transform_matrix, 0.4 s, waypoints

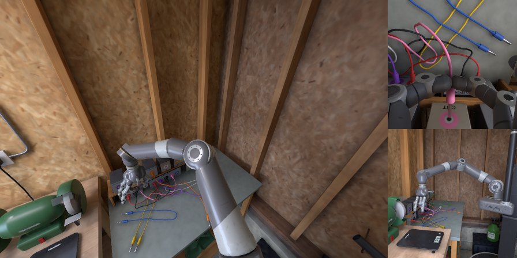R 561 419 144, -3 0 -100, -45 89 2, 0, tips 0 -13 158, 30 94 176, 0 8 161, -30 105 172. Base. Camera 30 147 847, 86 -9 -49, -11 -99 0
matrix: -0.892 -0.450 -0.030 0.561 -0.450 0.893 0.004 0.419 0.025 0.017 -1.000 0.144; gripper: 0.000; thumb: 0.000 -0.013 0.158; index: 0.030 0.094 0.176; middle: 0.000 0.008 0.161; ring: -0.030 0.105 0.172
base: 0.000 0.000 0.000

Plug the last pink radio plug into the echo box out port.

matrix: -0.893 -0.450 -0.029 0.574 -0.450 0.893 0.003 0.424 0.025 0.016 -1.000 0.140; thumb: 0.000 -0.009 0.156; index: 0.030 0.095 0.175; middle: 0.000 0.001 0.157; ring: -0.030 0.100 0.175
